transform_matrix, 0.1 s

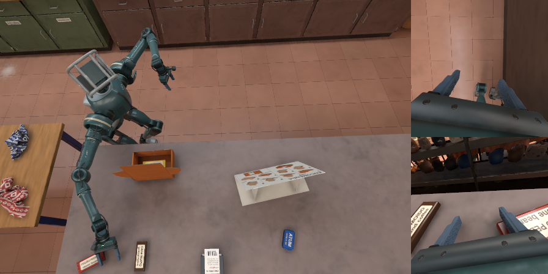R 341 -931 23, 39 -78 -50, -89 -46 2, 85. L 378 244 88, 27 0 -96, 0 -100 0, 85. Base. Camera 892 -711 1414, -12 40 -91, 98 20 -4
right matrix: 0.248 -0.887 0.391 0.341 -0.431 -0.462 -0.775 -0.931 0.868 0.024 -0.497 0.023; gripper: 0.085
left matrix: 0.963 -0.005 0.270 0.378 -0.006 -1.000 0.002 0.244 0.270 -0.004 -0.963 0.088; gripper: 0.085
base: 0.000 0.000 0.000

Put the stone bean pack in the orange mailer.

right matrix: 0.233 -0.916 0.326 0.330 -0.490 -0.400 -0.775 -0.909 0.840 0.021 -0.542 0.022
left matrix: 0.963 -0.005 0.271 0.378 -0.006 -1.000 0.002 0.244 0.271 -0.004 -0.963 0.088
